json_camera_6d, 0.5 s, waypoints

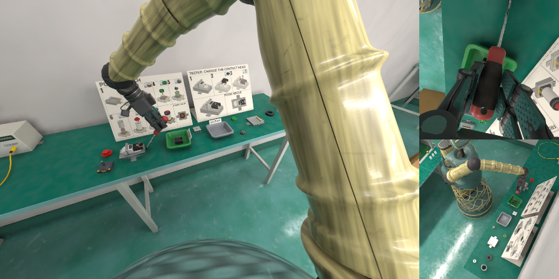R -226 -72 631, 35 60 72, -39 -61 70, 31. Head -6 41. Camera 496, 0 -75 -66
{"arm": {"position": [-0.226, -0.072, 0.631], "rotation": [-0.854, 0.520, -0.020, -0.385, -0.606, 0.696], "gripper": 0.031}, "head": [-0.105, 0.717]}

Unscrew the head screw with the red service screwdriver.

{"arm": {"position": [-0.309, -0.079, 0.578], "rotation": [-0.923, 0.263, -0.283, -0.386, -0.609, 0.693], "gripper": 0.000}, "head": [-0.102, 0.716]}
